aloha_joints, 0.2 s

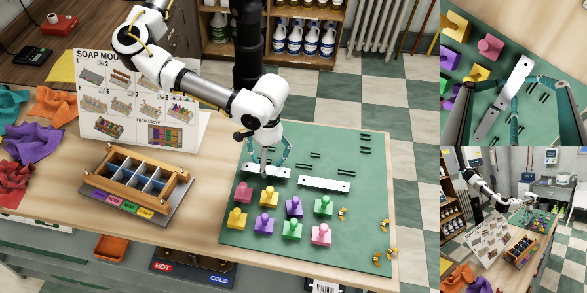R joints 37 65 -48 91 -110 82 75, 472 -395 45, 0 0 -100, -56 83 0, 49, tips 0 -23 200, 29 18 199, -29 18 200. Torso joints 498. Base. Camera 899 -878 914, -51 39 -76, 66 75 -6
[0.654, 1.136, -0.841, 1.589, -1.922, 1.439, 1.311, 0.28, 0.000, -0.023, 0.200, 0.029, 0.018, 0.199, -0.029, 0.018, 0.200, 0.498, 0.000, 0.000, 0.000]

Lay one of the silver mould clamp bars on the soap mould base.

[0.693, 1.172, -0.818, 1.639, -1.887, 1.506, 1.311, 0.19, 0.000, -0.008, 0.196, 0.027, 0.007, 0.198, -0.026, 0.007, 0.198, 0.498, 0.000, 0.000, 0.000]
